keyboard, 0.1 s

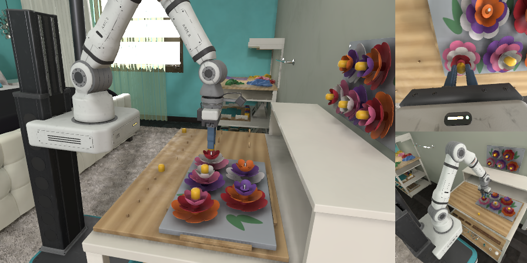R 46 281 724, 0 100 0, -19 0 -98, 19. Base. Camera 1148, 0 32 95, 100 -1 0

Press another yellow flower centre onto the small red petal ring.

> d1 f3 x10
